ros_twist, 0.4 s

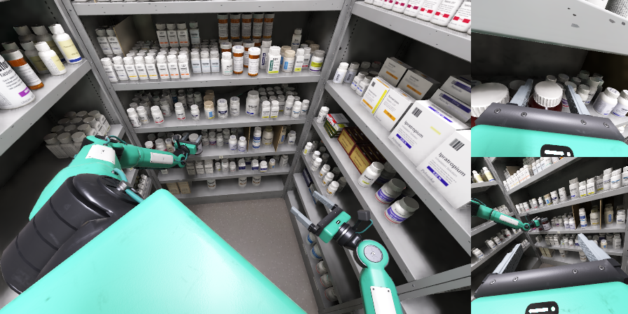R 515 79 242, 23 97 -7, 96 -24 -15, 110. L 591 750 114, 90 42 -9, 43 -90 0, 66. Camera 115 53 809, 53 44 -73, 64 -77 0

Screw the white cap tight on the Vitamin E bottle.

right_twist: {linear: {x: 0.000, y: 0.000, z: 0.000}, angular: {x: 0.00, y: 0.00, z: 0.00}}
right_gripper: {position: 0.110}
left_twist: {linear: {x: 0.002, y: 0.001, z: 0.002}, angular: {x: 0.00, y: 0.00, z: 0.81}}
left_gripper: {position: 0.066}
